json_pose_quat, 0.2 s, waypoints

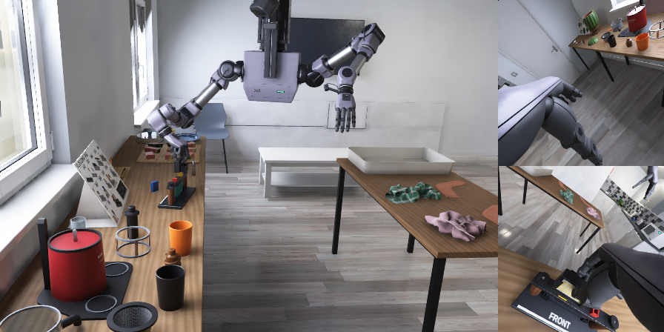R 421 -376 179, -3 0 -100, -3 100 1, 13, tips 15 31 124, 21 59 126, 5 59 125, -12 43 56, -28 40 51. L 518 346 406, 0 0 -100, -100 0 0, 96, tips 15 12 123, 26 -105 124, 5 -106 125, -16 -106 122, -40 -102 103. Base. Camera 2341 259 743, -95 -15 -28, -16 99 3
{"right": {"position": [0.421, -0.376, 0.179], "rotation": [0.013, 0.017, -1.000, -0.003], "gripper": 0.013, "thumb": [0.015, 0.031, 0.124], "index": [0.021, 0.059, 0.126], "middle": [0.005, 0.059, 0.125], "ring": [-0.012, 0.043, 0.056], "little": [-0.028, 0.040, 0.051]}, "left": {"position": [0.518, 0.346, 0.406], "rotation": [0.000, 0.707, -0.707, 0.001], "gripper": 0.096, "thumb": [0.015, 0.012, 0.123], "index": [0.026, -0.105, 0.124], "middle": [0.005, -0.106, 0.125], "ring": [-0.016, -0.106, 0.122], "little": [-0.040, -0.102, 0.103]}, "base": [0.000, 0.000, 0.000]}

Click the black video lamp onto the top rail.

{"right": {"position": [0.420, -0.377, 0.175], "rotation": [0.016, 0.016, -1.000, -0.001], "gripper": 0.000, "thumb": [0.022, 0.079, 0.096], "index": [0.019, 0.030, 0.112], "middle": [0.005, 0.035, 0.111], "ring": [-0.012, 0.042, 0.056], "little": [-0.027, 0.040, 0.051]}, "left": {"position": [0.517, 0.347, 0.406], "rotation": [0.000, 0.707, -0.707, 0.000]}}
